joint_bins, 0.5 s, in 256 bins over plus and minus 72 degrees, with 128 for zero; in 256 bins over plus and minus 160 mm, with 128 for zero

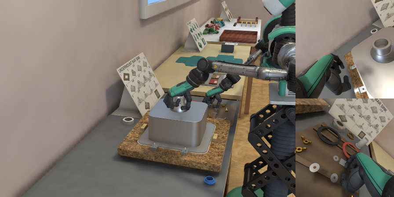R joints 30 66 -73 127 4 -62 83, 359 -199 769, 1 0 -100, 100 -4 1, 5, tips 17 32 107, 18 62 108, 6 43 74, -10 40 66, -22 39 60. L joints 98 103 -97 124 67 -54 34, 419 413 991, 1 0 -100, -100 -9 -1, 13, tips 17 -27 106, 17 -67 107, 7 -43 74, -9 -40 66, -21 -39 60. Torso joints 289. Base. Camera 144 1618 1513, 29 -89 -36, -95 -31 0

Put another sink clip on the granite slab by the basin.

129 130 129 130 131 127 126 40 128 123 129 128 133 128 128 128 128 128 128 128 128 128 128 128 128 128 128 128 128 128 35 128 128 128 128 128 128 128 128 128 128 128 128 128 128 128 128 128 128 128
